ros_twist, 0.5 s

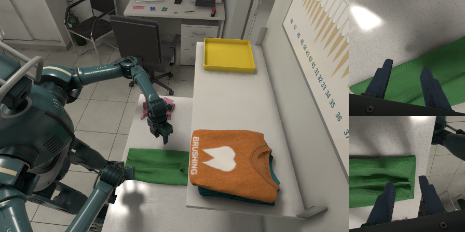R 361 -85 978, -7 45 -89, -99 -15 1, 36. L 501 83 993, 2 -3 -100, 77 -64 4, 43. Base. Camera 593 -430 1813, -4 62 -78, 100 6 0

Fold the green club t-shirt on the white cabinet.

right_twist: {linear: {x: 0.002, y: 0.014, z: -0.016}, angular: {x: 0.06, y: 0.00, z: -0.15}}
right_gripper: {position: 0.036}
left_twist: {linear: {x: -0.088, y: 0.000, z: -0.005}, angular: {x: -0.27, y: 0.24, z: 0.46}}
left_gripper: {position: 0.040}
cmd_vel: {linear: {x: 0.000, y: 0.000}, angular: {z: 0.000}}
